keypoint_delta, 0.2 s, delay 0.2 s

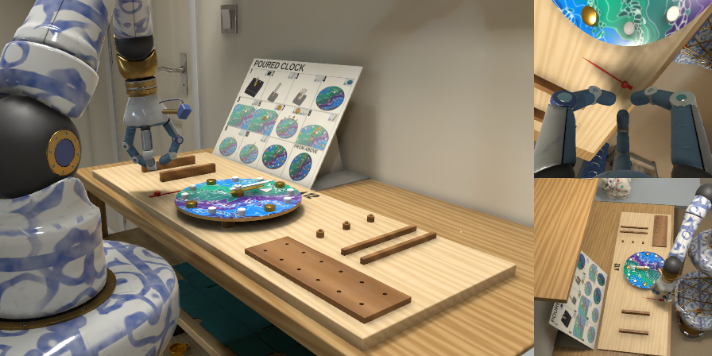R -229 275 1039, 8 100 5, -80 10 -59, 23, tips 0 -20 132, 17 10 133, -17 9 132. Base. Camera 355, 0 28 96, 100 1 0

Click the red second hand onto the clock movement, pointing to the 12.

R499512500505499501496500498t500501499i500500500m501499500 B500500500
